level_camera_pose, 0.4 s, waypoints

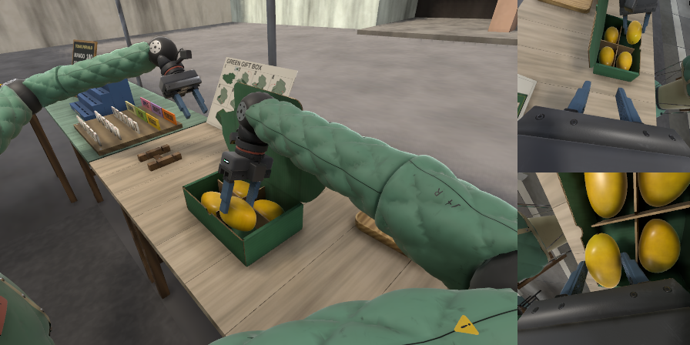R -70 410 516, -28 93 -24, 72 37 59, 61. L -202 296 821, 46 71 -54, -76 0 -65, 46. Base. Camera 513, -3 53 85, 100 5 0
R482603379472593476572537559061 L450574455546571446424500435046 B500500500

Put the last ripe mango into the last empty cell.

R483609380480597483574526561055
